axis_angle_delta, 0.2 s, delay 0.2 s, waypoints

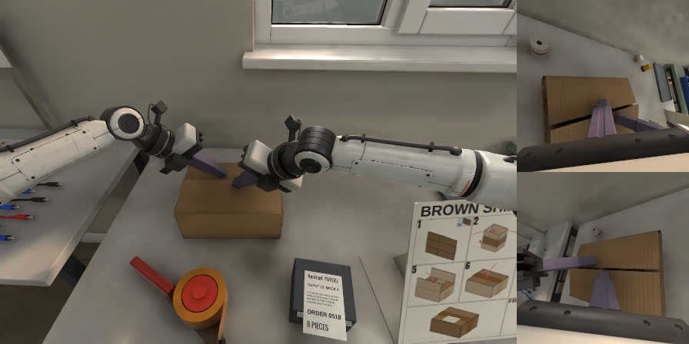R 571 50 149, 42 56 -72, -1 -79 -61, 0. L 612 98 146, 29 -60 -75, -1 -78 62, 0. Base. Head 0 43. Camera 153 0 575, 73 0 -68, 0 -100 0

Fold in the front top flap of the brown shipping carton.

right position: -1.2 -2.6 7.4; rotation: -0.75 -0.23 -0.62 0.3; gripper: 0.0
left position: 1.0 3.5 7.5; rotation: 0.97 0.20 -0.14 1.0
base: 0.0 0.0 0.0
head: -0.6 0.0
